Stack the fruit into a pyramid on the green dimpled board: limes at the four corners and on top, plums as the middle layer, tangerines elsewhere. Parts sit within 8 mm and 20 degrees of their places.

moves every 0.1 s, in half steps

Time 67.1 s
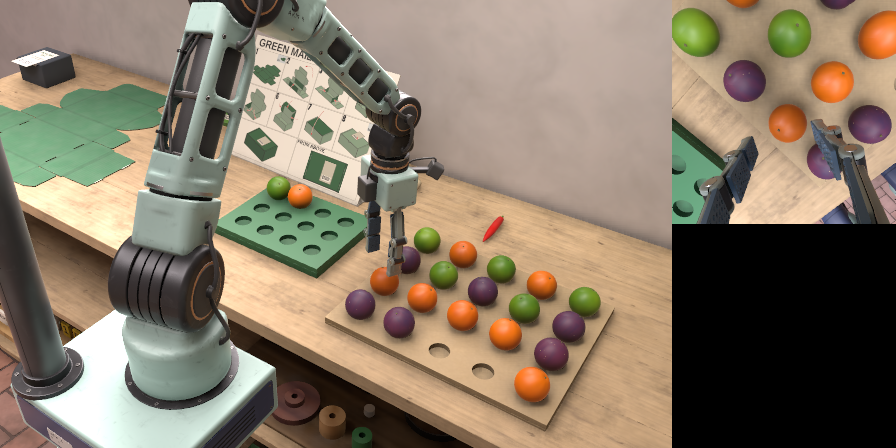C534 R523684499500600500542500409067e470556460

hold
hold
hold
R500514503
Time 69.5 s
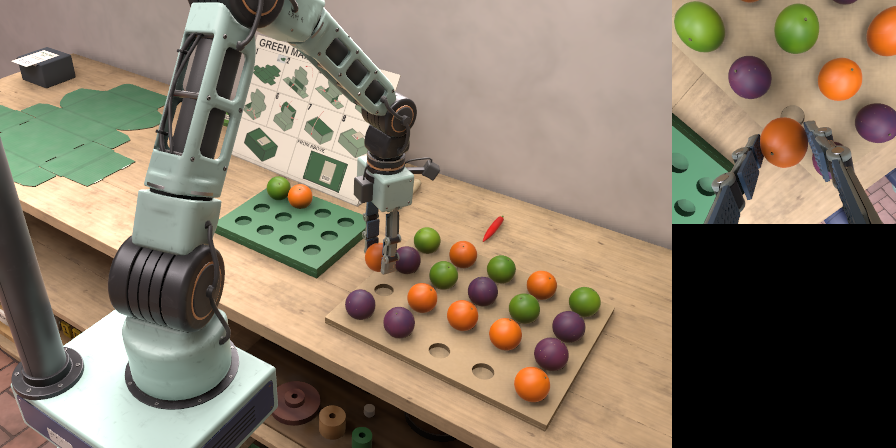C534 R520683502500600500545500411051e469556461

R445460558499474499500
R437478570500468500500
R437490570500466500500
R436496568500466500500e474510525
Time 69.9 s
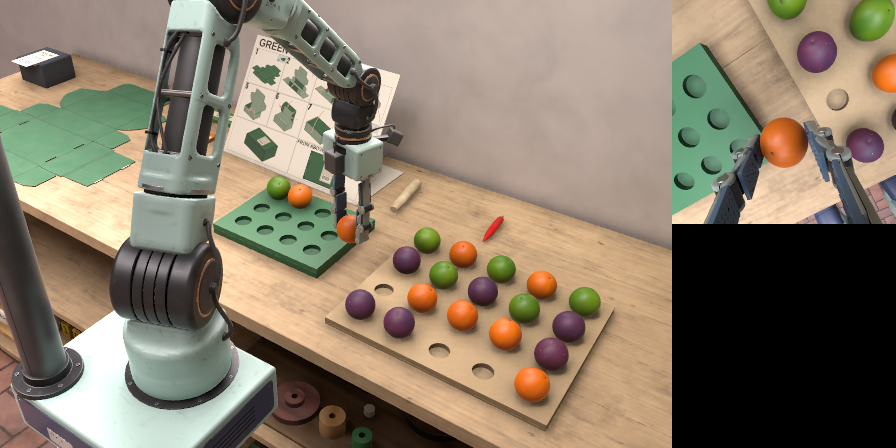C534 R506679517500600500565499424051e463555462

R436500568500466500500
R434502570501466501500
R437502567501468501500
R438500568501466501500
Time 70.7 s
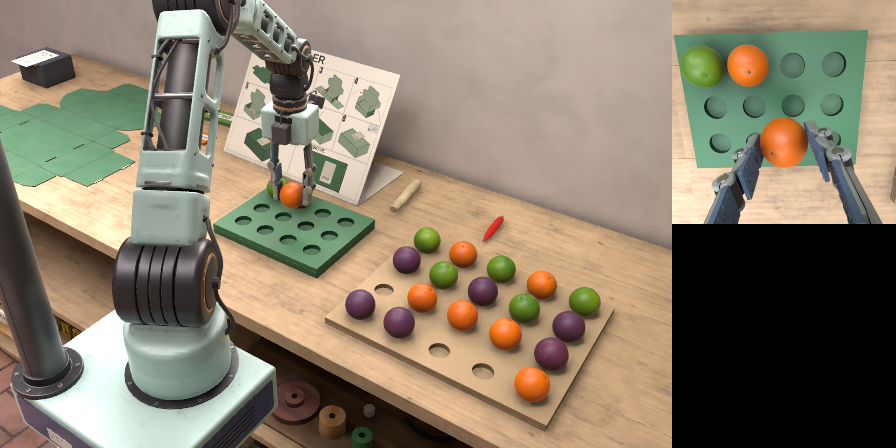C534 R478679548500600500594500467051e455564475

R438506568503466500500
R436508568501468501500
R440512564500474500500
R452514551500482500500
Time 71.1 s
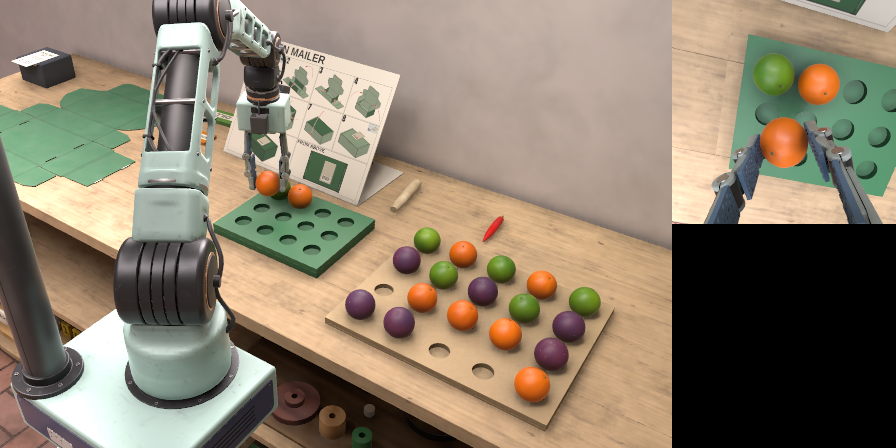C534 R464682562501600499599499488051e451572483

R464512538501490501500
R484506520
hold
hold
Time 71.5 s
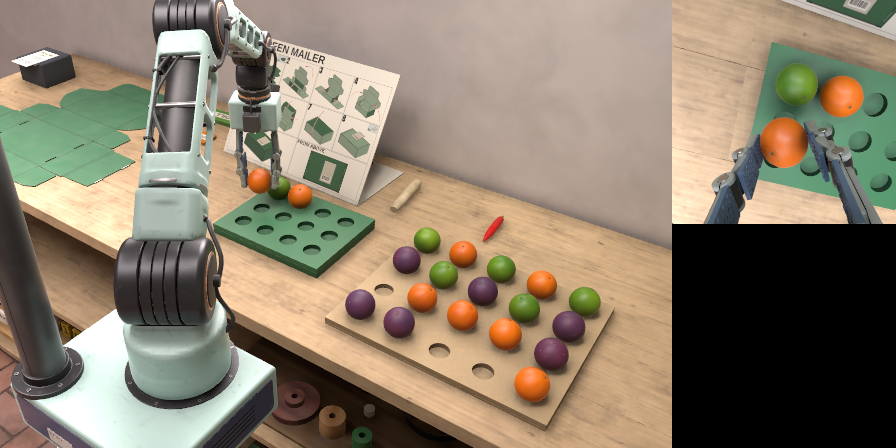C534 R461683566500600500600500491051e450577487

hold
R501514499
R501530499
R501540499500498500500
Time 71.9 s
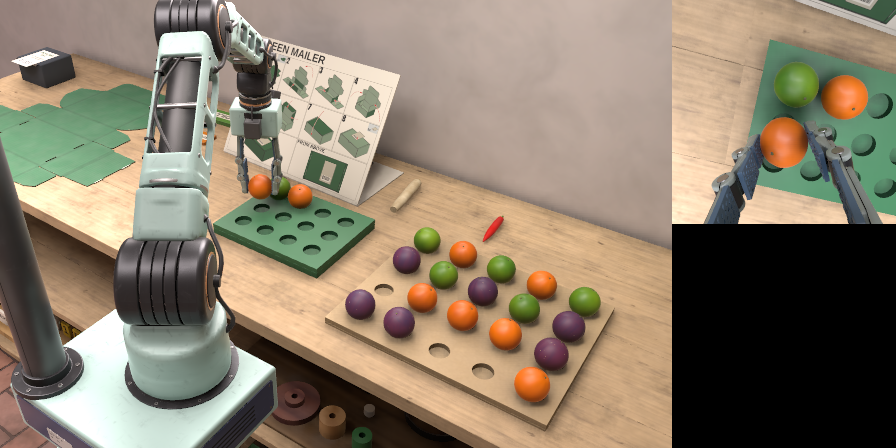C534 R461687566500600500600500491051e450578488

R501540501
R500534500
R500524500
R500512500
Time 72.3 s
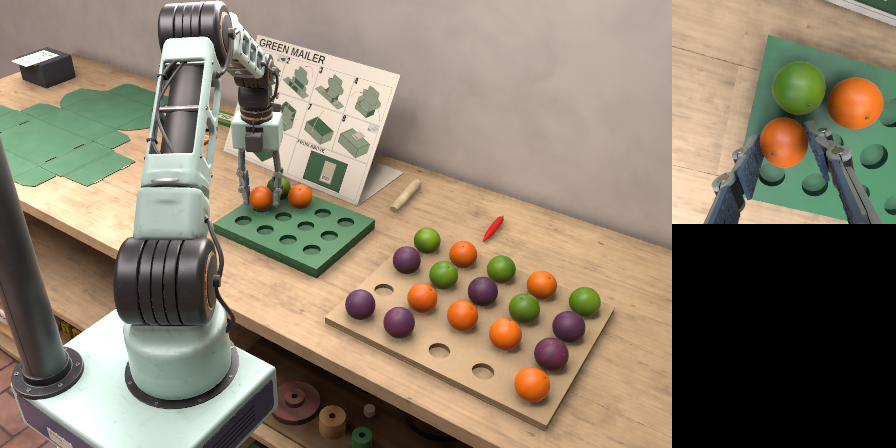C534 R461694566500600500600500492051e451581490

R501506499500500500511
hold
hold
R500500500
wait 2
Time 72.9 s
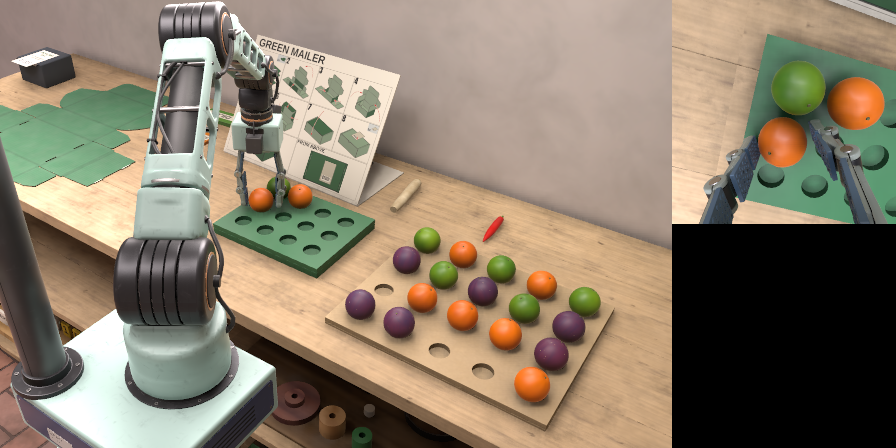C534 R461694566500600500600500492062e451581490

R500480500
R501458499
R512438490500502500500
R531432479500504500500e502458469
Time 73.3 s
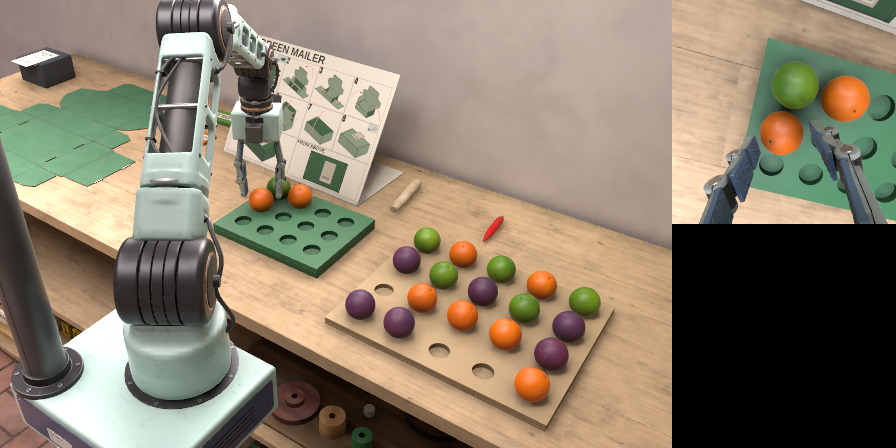C534 R462686565500600500600500491062e451577487

R554444463500512500500e512456464
R571464451500522500505e522460463
R582482445500528500500
R585490442500530500500
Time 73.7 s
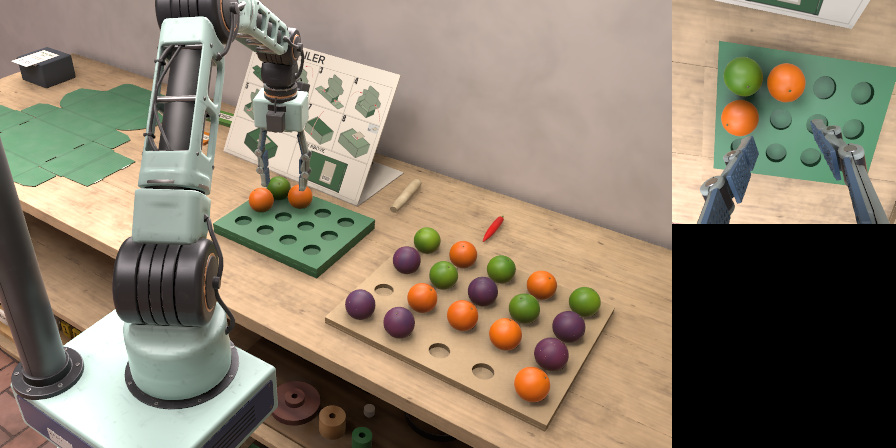C534 R477677555500600501597500477067e455568479

R583498441499530501500
R583500441497532500500
R586502441499532499500
R585500442500530500500
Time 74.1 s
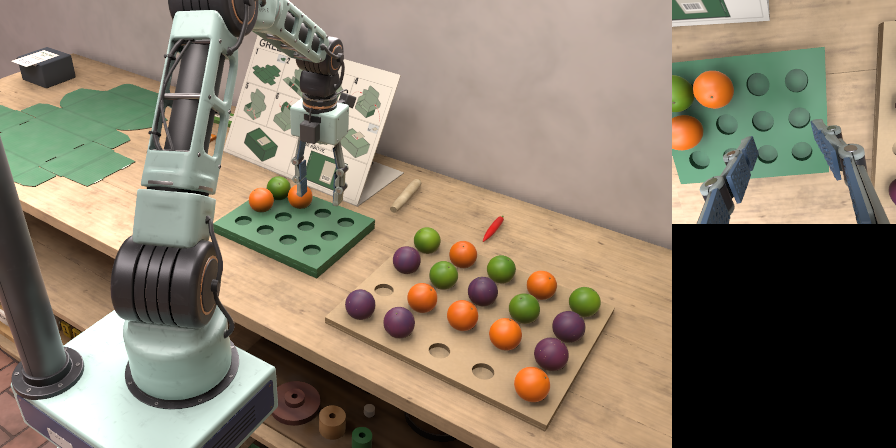C534 R496677542500600501589500454067e461563473

R583500441500532500500
R586500441499532499500
R585502440499532499500
R585502442500530500500
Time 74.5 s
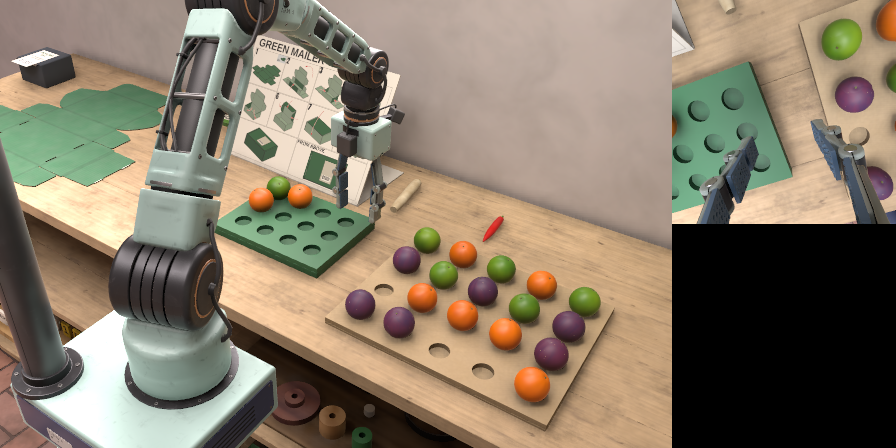C534 R514677529500600501575500434067e468562469

R586502441500530500500
R586504441499532499500
R583510441499532499500
R583514444500530500500e534514502
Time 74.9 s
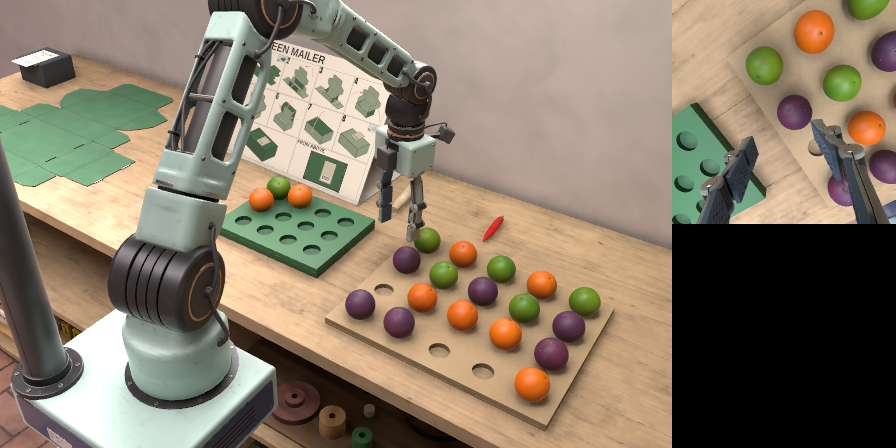C534 R533678516500600500558500418067e476562467

R582520445500528500500
R572524450500524500500
R558526459499516499500
R542522470499508499500
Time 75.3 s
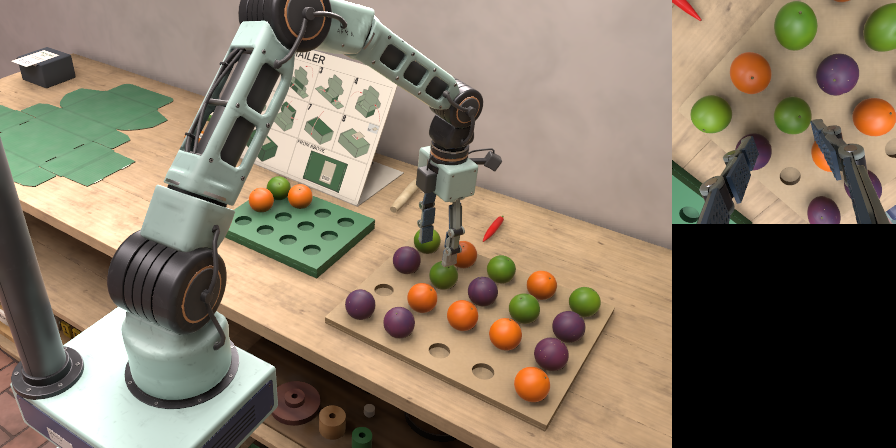C534 R549683504500600500542500409067e484567467

R519512488
R506504497
hold
hold
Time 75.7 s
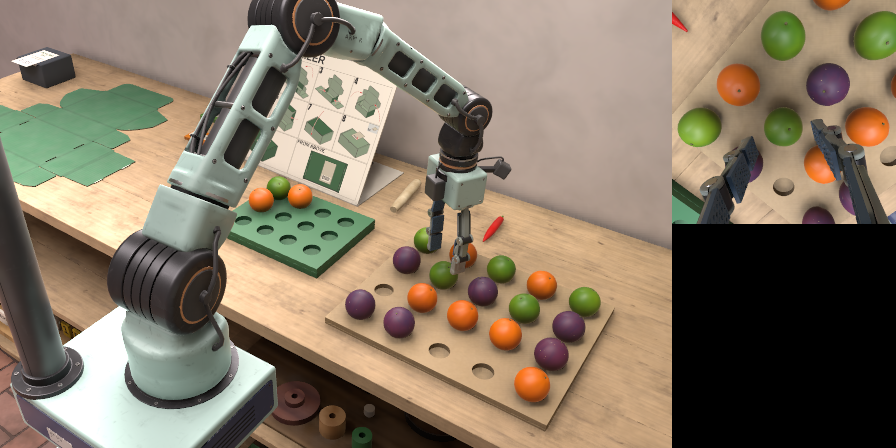C534 R551685503500600500541500409067e486568468

R500514500
R500530500
R500542500
R501544501501500499500
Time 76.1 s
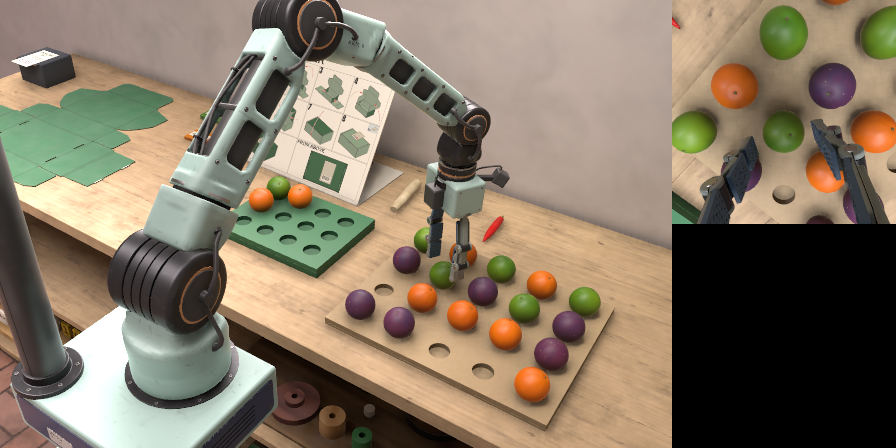C534 R551691503500600500541500409067e488570469

R499536501
R499524501500500500493
R500514500
R500506500
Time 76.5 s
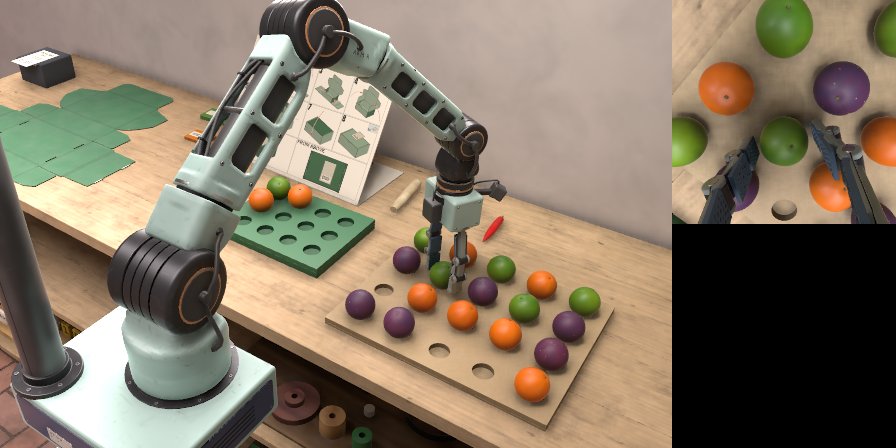C534 R551697503500600500541500409061e489573471

hold
R500500500
hold
R500500500500500500489
hold
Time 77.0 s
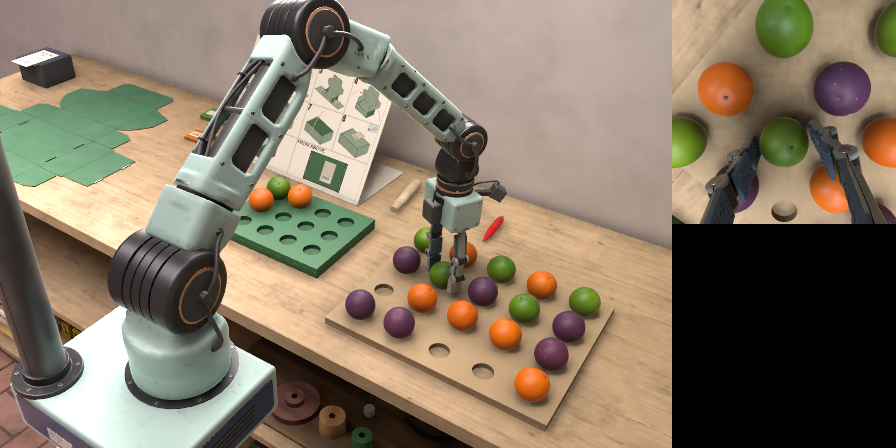C534 R551697503500600500541500409059e490573471

hold
hold
hold
R500498500500500500496
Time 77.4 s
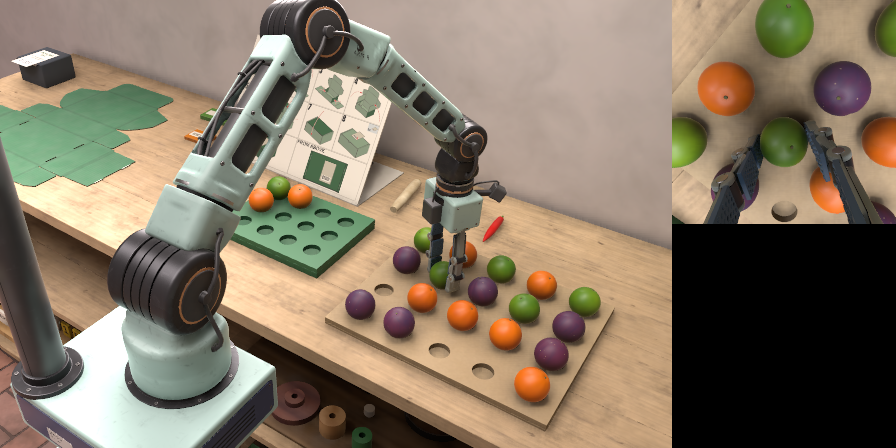C534 R551697503500600500541500409051e489573471

hold
hold
hold
R500478500
R499452501
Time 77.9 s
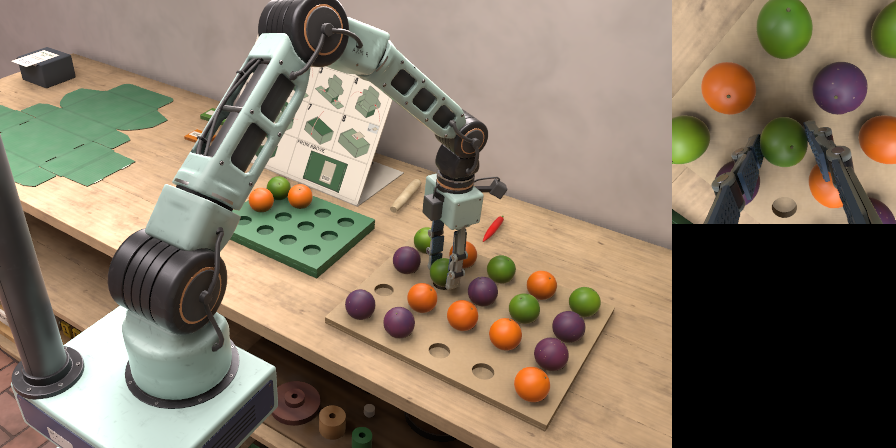C534 R551693503500600500541500409051e489572470

R492428509500496500500
R479420522500490500500
R459432544500482500500
R441452563500472500500
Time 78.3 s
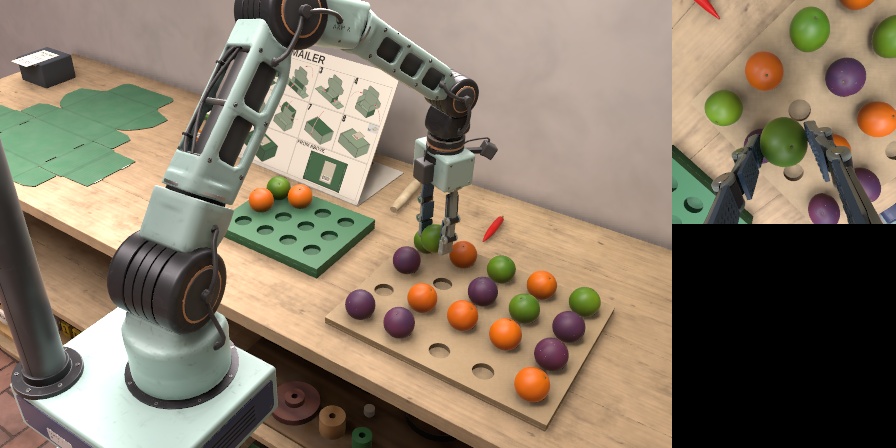C534 R545678510501600501551500414051e482565467

R431472576499466501500
R429488578499466501500
R426498581501466501500
R425502580501466501500
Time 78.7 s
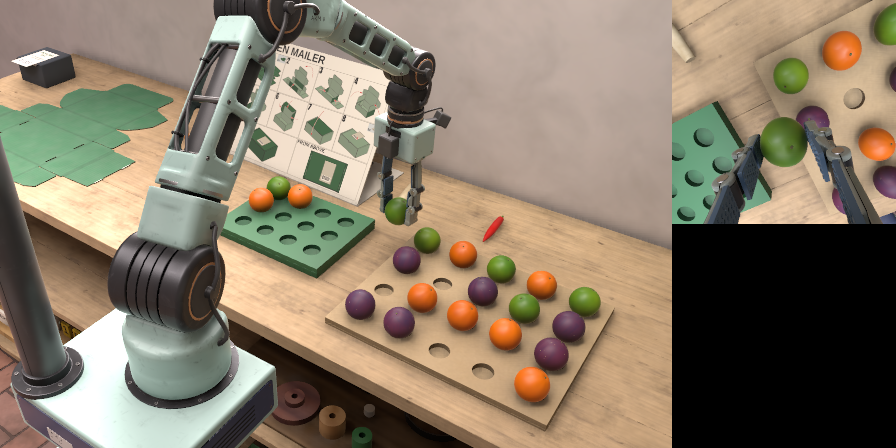C534 R529676528500600500571500430051e476565470

R426504579500466500500
R430510577500466500500
R430518577501466501500e476526535
R434524573501468501500
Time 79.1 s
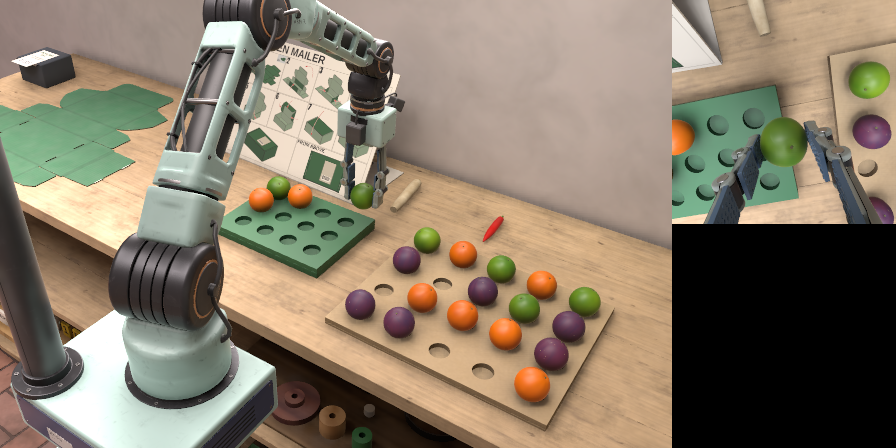C534 R513679545500600500587500451051e471570477

R446524557503478500500
R463520539503490500500
R482510519
R495502506500498500500
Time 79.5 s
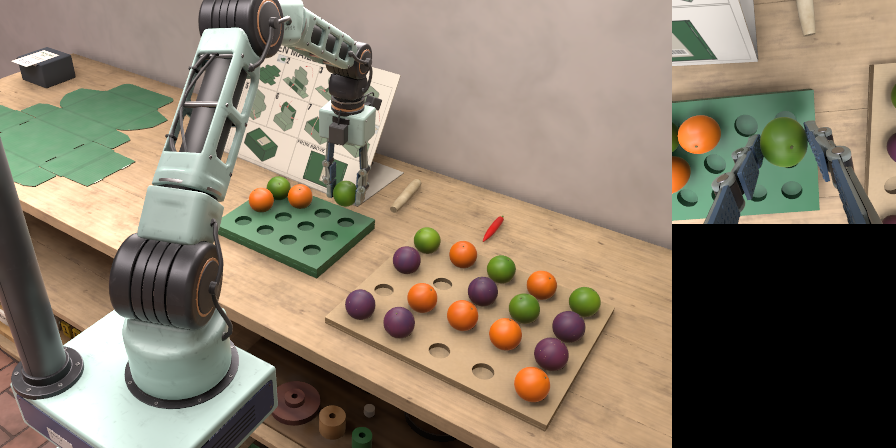C534 R506682552500600501590500457051e468574482

hold
hold
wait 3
R501500499
hold
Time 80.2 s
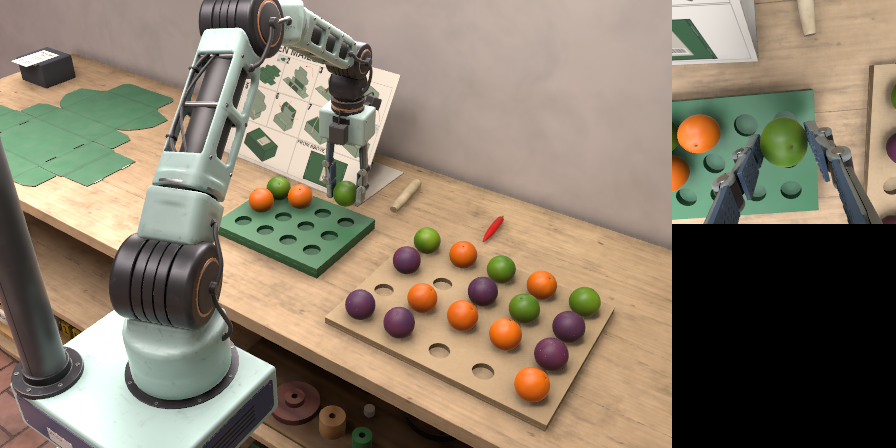C534 R506682552500600500591500458051e468574482

hold
R500498500
hold
R500508500
R500522500
R500536500
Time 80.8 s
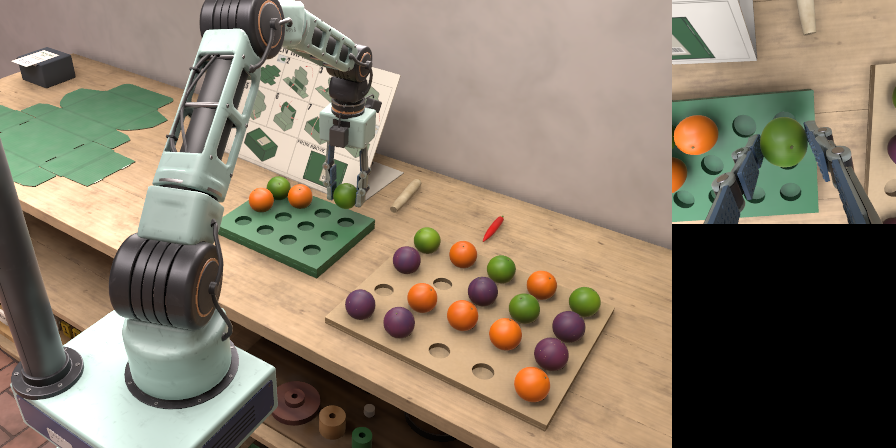C534 R506684552500600500591500458051e468575483

R500542500
R499540499
R500530500
R500518500
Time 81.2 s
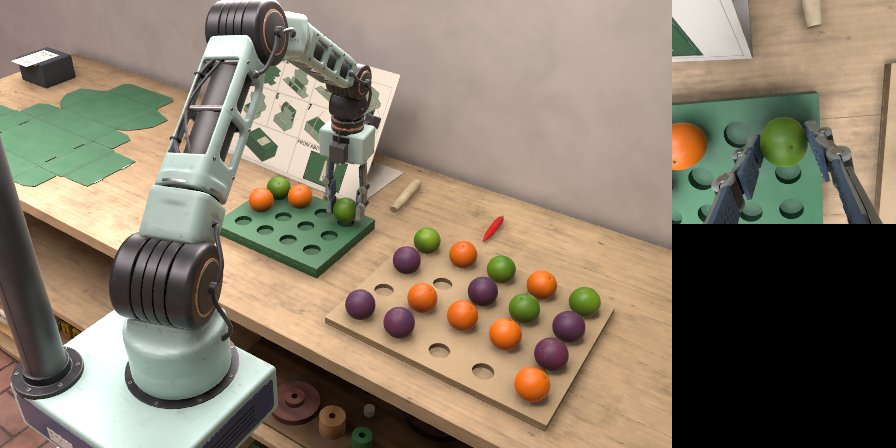C534 R506693552500600500591500458051e469578485

R500510500
R499504499499500501511
hold
hold
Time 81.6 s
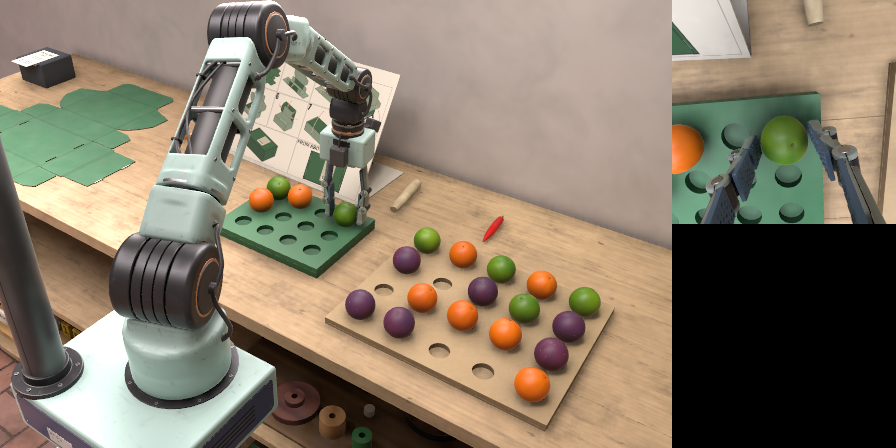C534 R506694552499600500591500458062e470579486

hold
hold
hold
R500480500
R503458497
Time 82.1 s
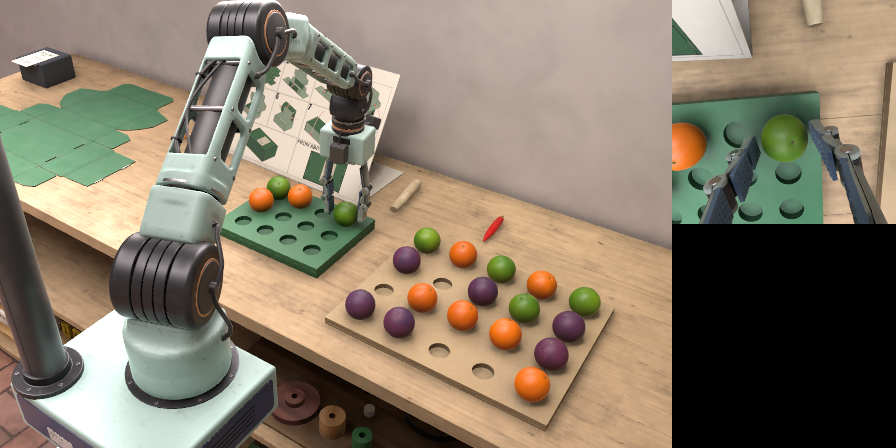C534 R506691552499600500591500458062e469579485

R508440486500502500500
R515434470500506500500
R527446445500514500500
R539464427500522500505
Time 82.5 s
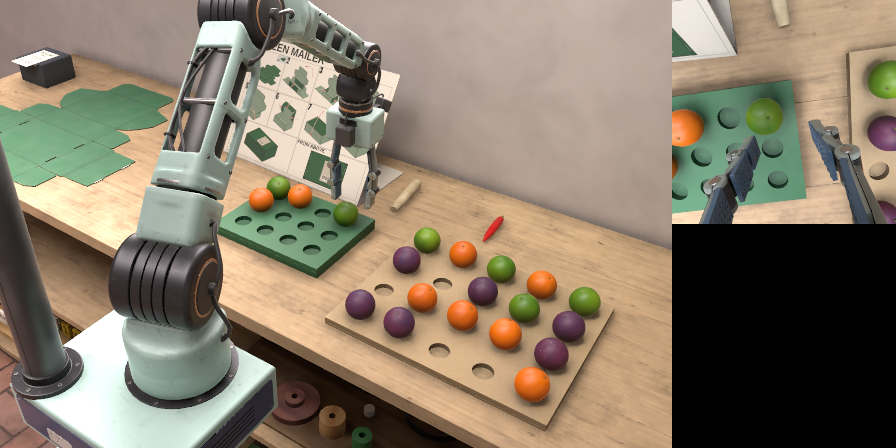C534 R511679543500600501587500451062e469570478

R544480415500528500500
R545492411500530500500
R545498411497530500500
R547502412497530500500
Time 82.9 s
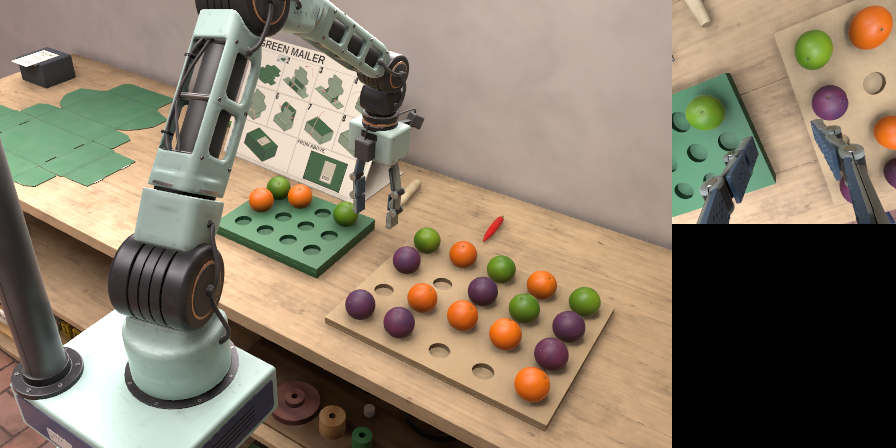C534 R521677523500600501574500433067e471561468

R546504414499530501500
R547506409500530500500
R545510411499530499500
R544514412497530500500e511494483
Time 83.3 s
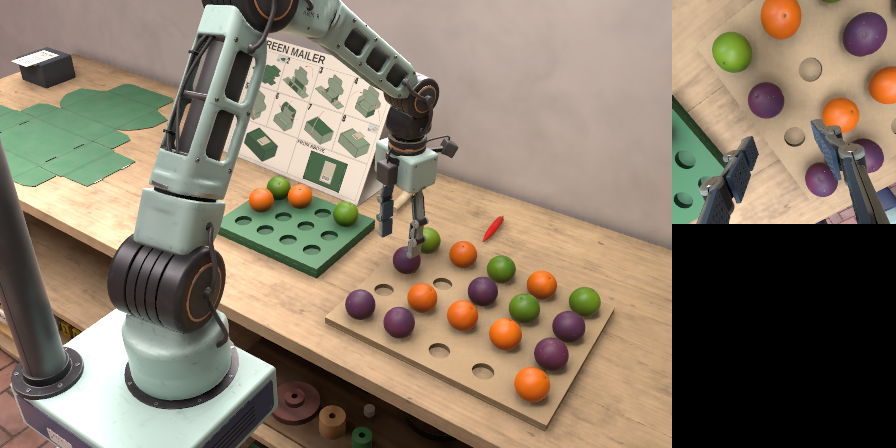C534 R531679503500600501556501417067e474557461

R544520415497528500500
R540524425500524500500
R531524441500518500500
R520522458499510499500
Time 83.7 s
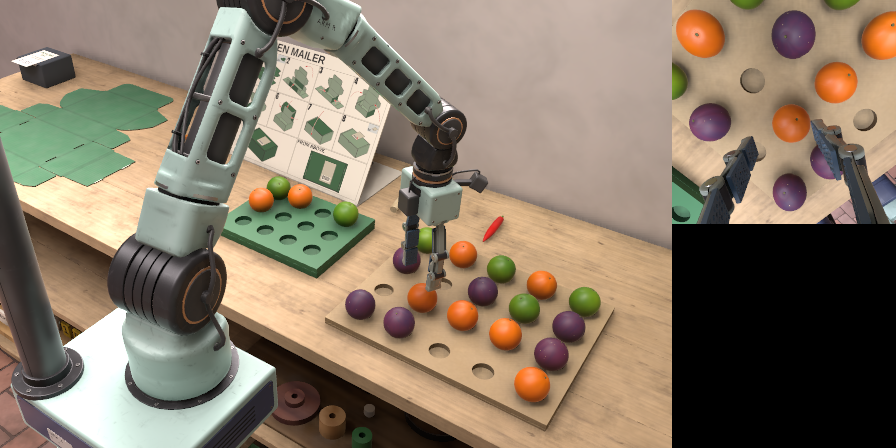C534 R539684488500600501542501409067e478557458

R511512480
R503504494
hold
hold
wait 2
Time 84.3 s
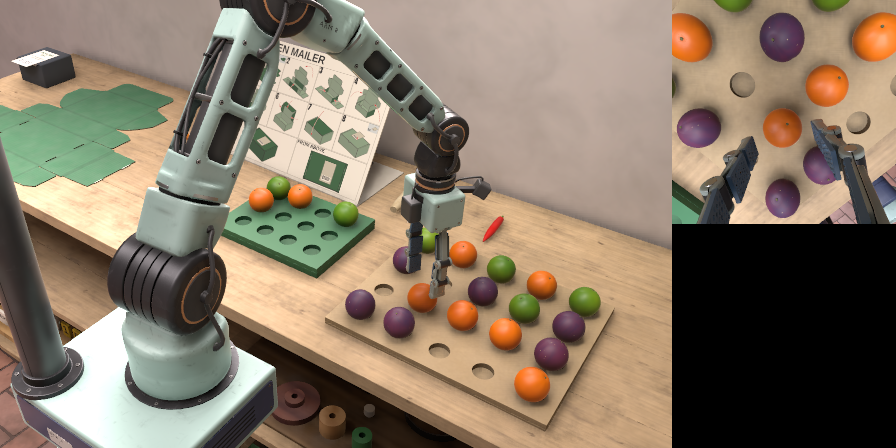C534 R540685486500600500541500409067e479558458

R500514503
R500530503
R499542501
R499542501501500501500
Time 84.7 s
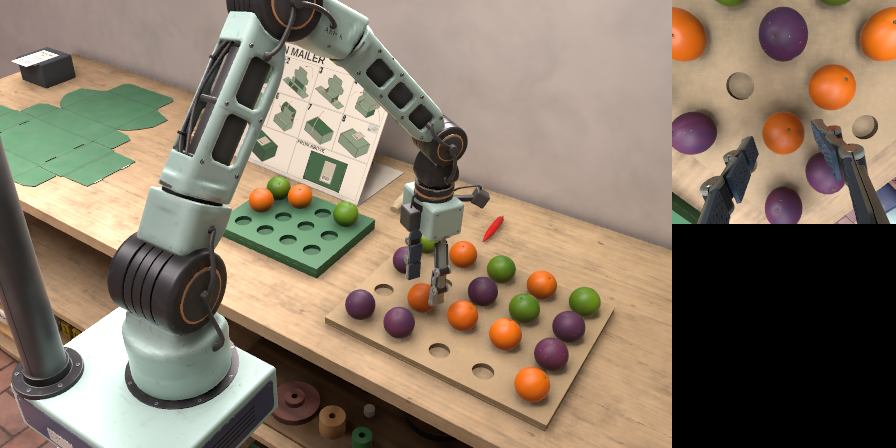C534 R540691487500600500541500409067e481560461

R499534501
R500524500500500500493
R499514501
R500506500
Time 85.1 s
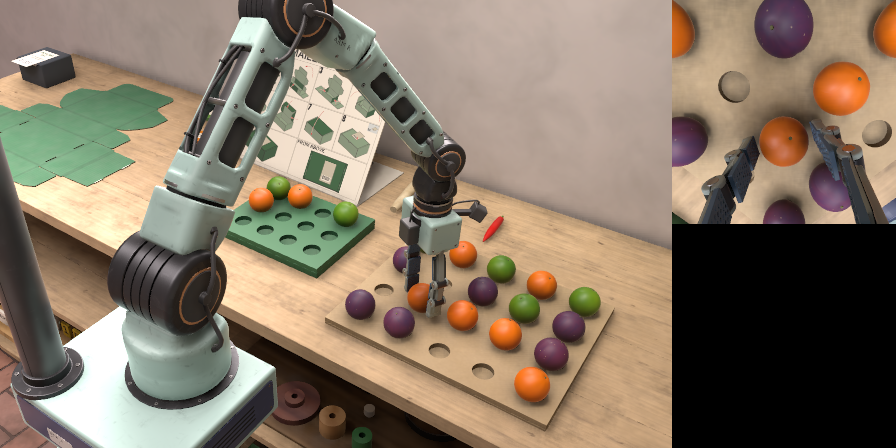C534 R539697487500600500541500409061e484563463

R500502500
hold
R500500500500500500488
hold
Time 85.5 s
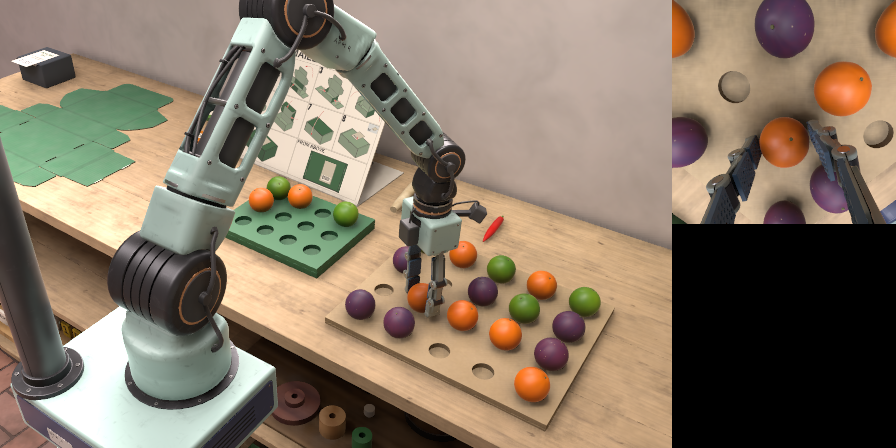C534 R539697487500600500541500409054e484563463

hold
hold
hold
hold
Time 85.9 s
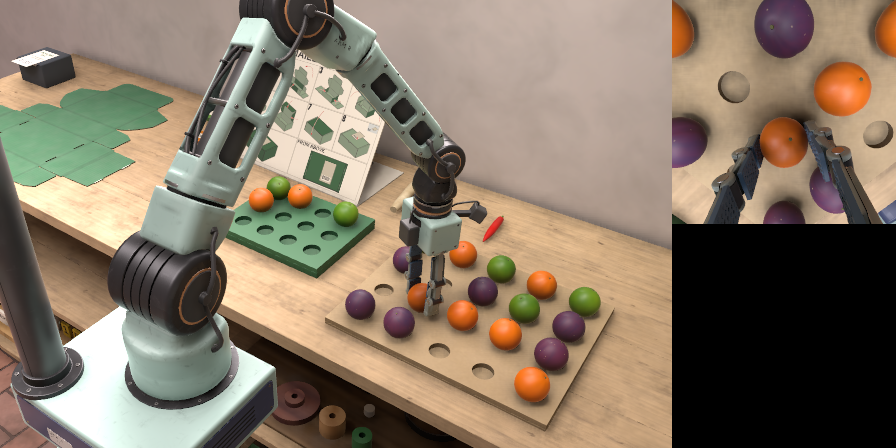C534 R540697487500600500541500409051e484563463

R500478500
R499454501
R496428507500496500500
R492416514500490500500
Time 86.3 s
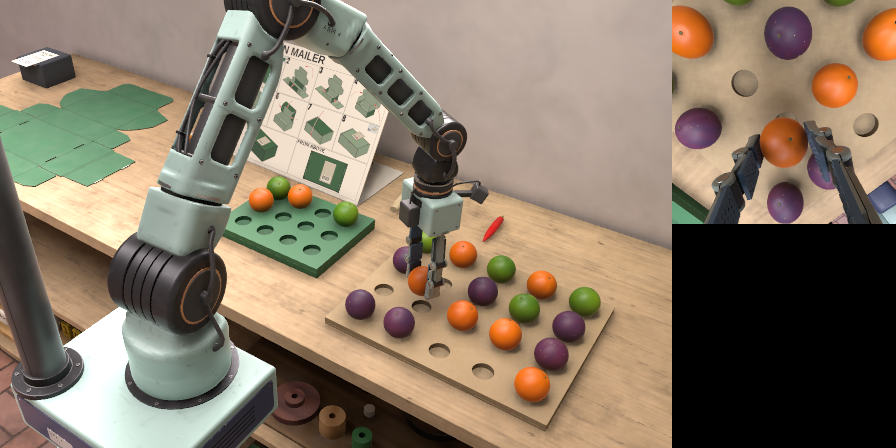C534 R539685488500600500543500410051e480559459

R482422530500480500500
R470442546500470500500
R466462556500466500500
R464478559499464501500
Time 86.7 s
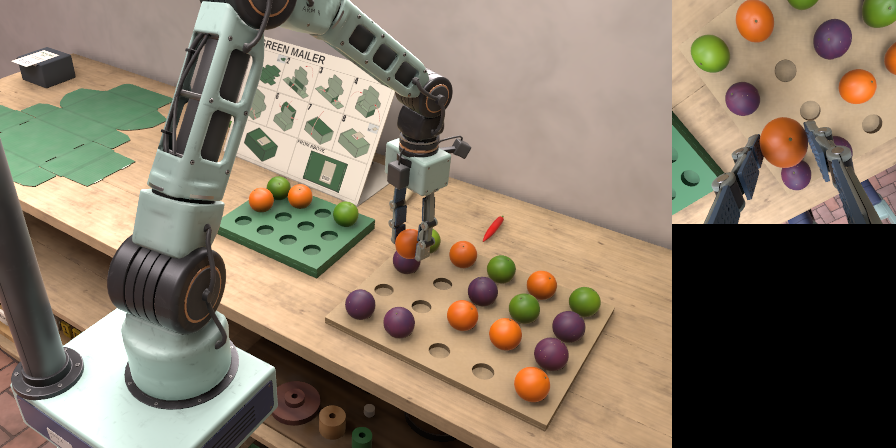C534 R533674498500600500562500422051e474554456

R462490561499464501500
R461496562500466500500
R461498562501466501500
R461500562501466501500
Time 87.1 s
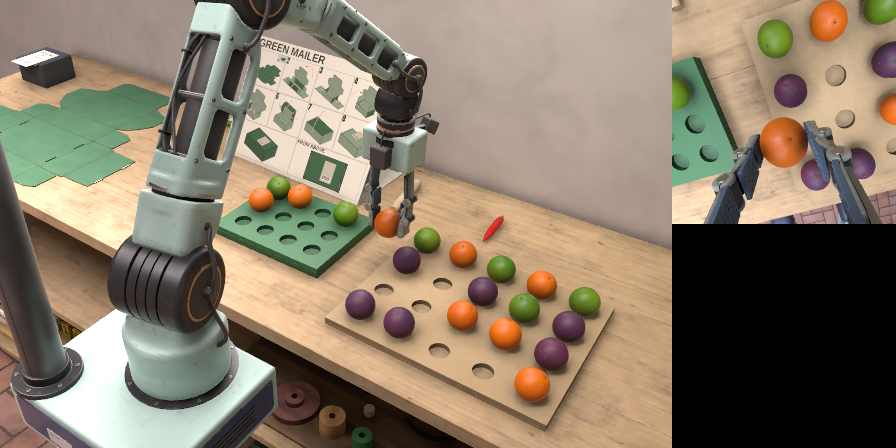C534 R524673512499600500581500442051e472556459

R464500562501466499500
R461498565501464499500e487512526
R461500562501464501500
R461500562501466501500
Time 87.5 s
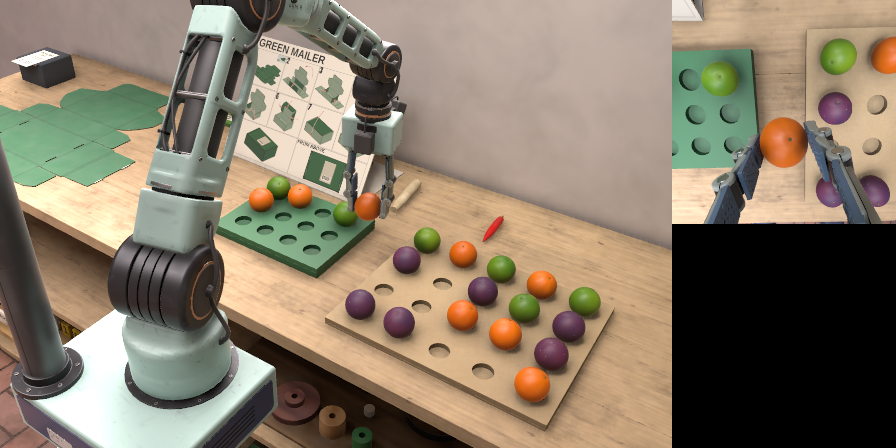C534 R515673526499600500594500466051e470559465

R462500561501466499500
R461502562501466499500
R461506562501466501500
R462508563501464501500
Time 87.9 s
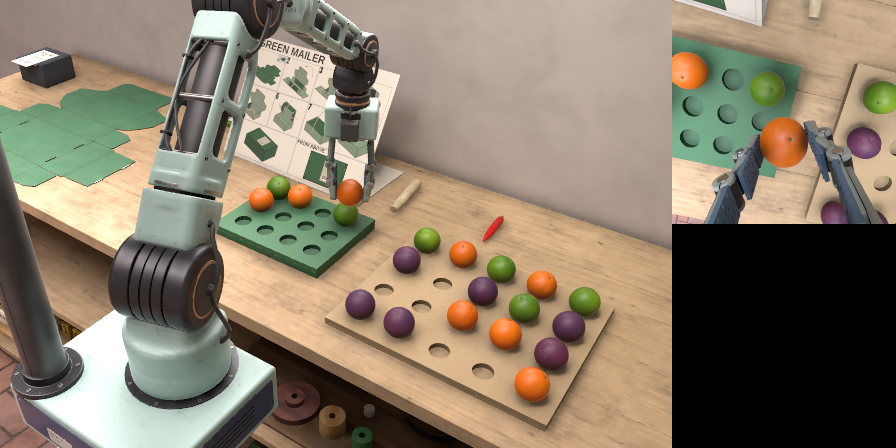C534 R507673540500600500600500491051e469563471

R461512562500464500500
R461516562501466499500
R462524561503466500500
R462528561501468501500
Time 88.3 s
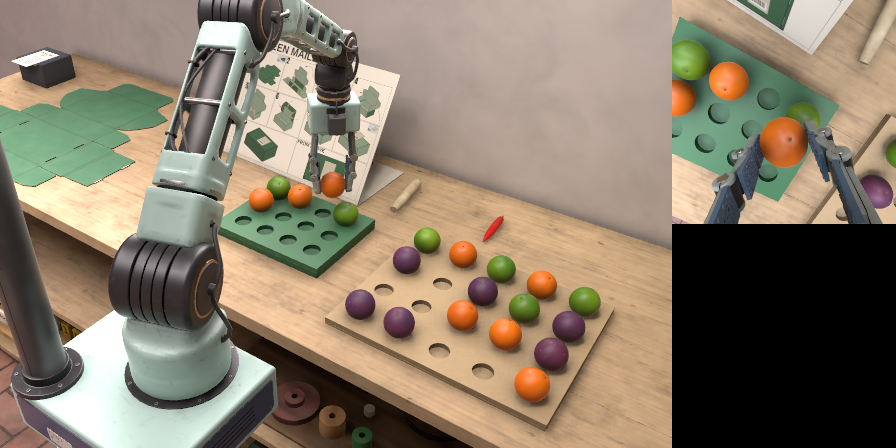C534 R498678553500600500598500518051e468570478

R468530552500478500500
R478526537501488499500
R488514519
hold
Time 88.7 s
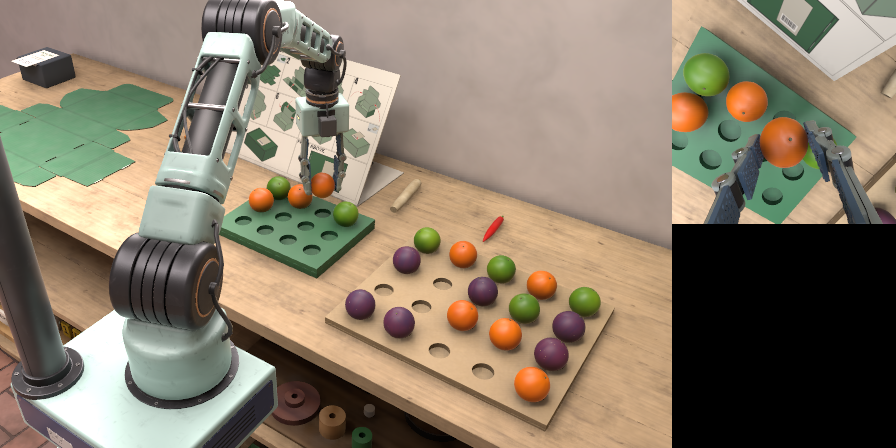C534 R494682560500600500596500526051e468577484

hold
hold
R503516500
R503532500499500501500
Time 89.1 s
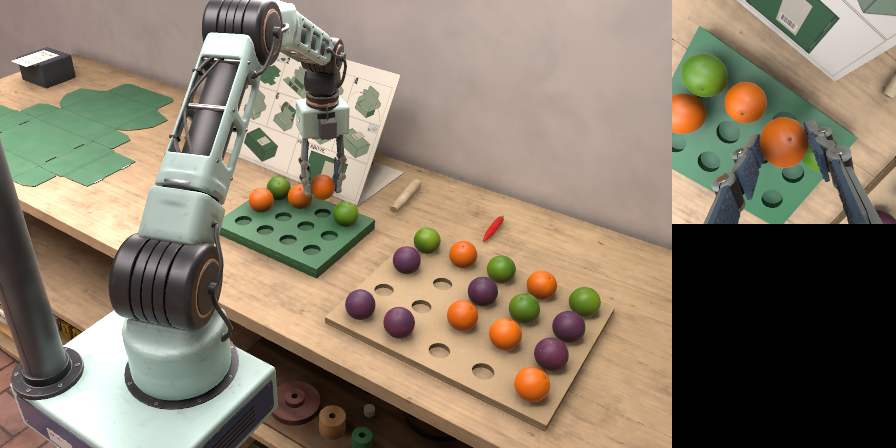C534 R494685560500600500597500526051e468577485

R501542499
R500542500
R499536499
R500526500
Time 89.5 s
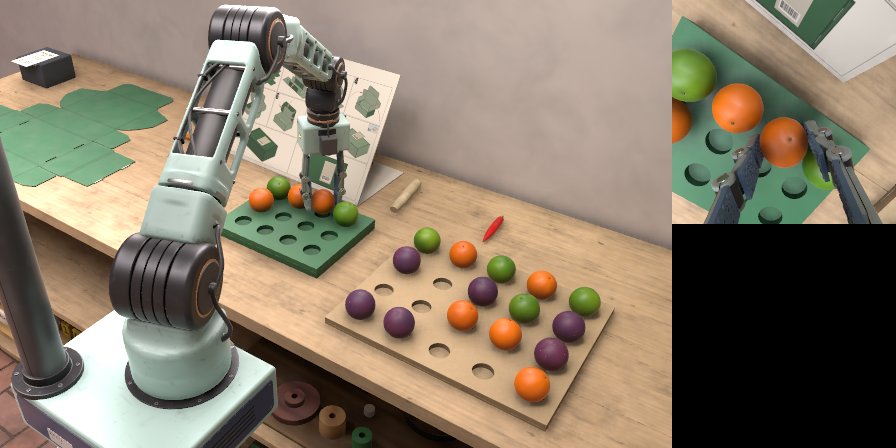C534 R494693560500600500597501526051e469581487

R501514499
R500506500500500500511
hold
R500500500
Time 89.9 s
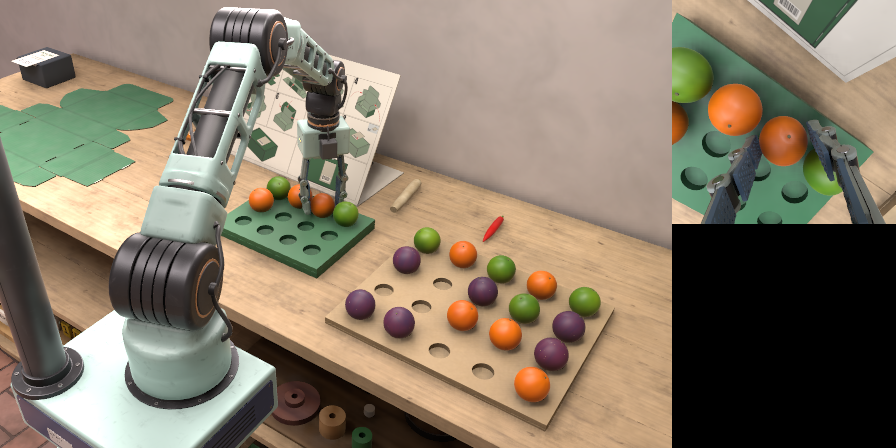C534 R494694560499600500597501526061e469582488

hold
hold
hold
R500478500
R501454499
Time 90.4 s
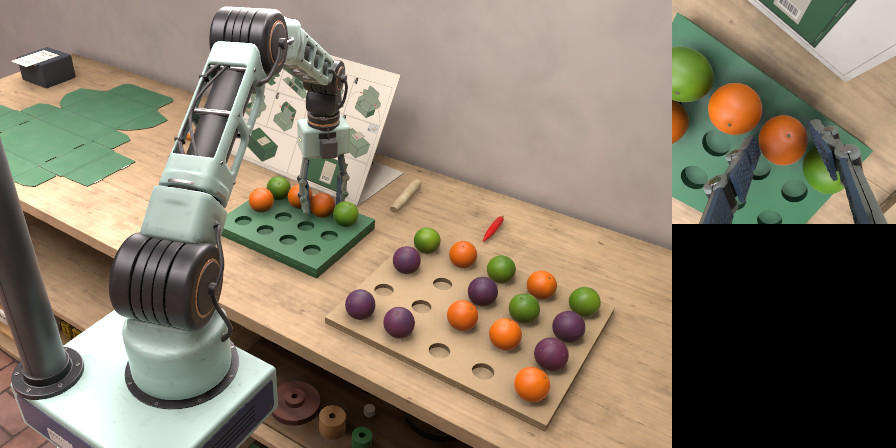C534 R495693560499600500597501526062e469581487

R511436486500504500500
R523432467500508500500
R539444446500518500500
R550464432500528500505
